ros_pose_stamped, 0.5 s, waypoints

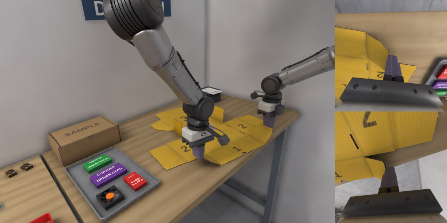R 101 -227 905, 1 -1 -100, 60 -80 1, 0. L -122 68 904, -1 1 -100, -60 80 1, 0. Base. Camera -725 72 1321, 91 14 -39, 12 -99 -6
right_pose: {position: {x: 0.1007, y: -0.2268, z: 0.9053}, orientation: {x: 0.948, y: 0.318, z: 0.002, w: 0.005}}
right_gripper: {position: 0.0000}
left_pose: {position: {x: -0.1222, y: 0.0681, z: 0.9043}, orientation: {x: 0.317, y: -0.949, z: -0.006, w: 0.002}}
left_gripper: {position: 0.0000}
base: {forward: 0.0000, left: 0.0000, turn_left: 0.000}

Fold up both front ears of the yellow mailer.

right_pose: {position: {x: 0.1130, y: -0.2454, z: 0.8903}, orientation: {x: 0.941, y: 0.316, z: -0.039, w: -0.113}}
right_gripper: {position: 0.0005}
left_pose: {position: {x: -0.1345, y: 0.0867, z: 0.8893}, orientation: {x: 0.315, y: -0.942, z: 0.114, w: -0.037}}
base: {forward: -0.0003, left: 0.0003, turn_left: 0.000}
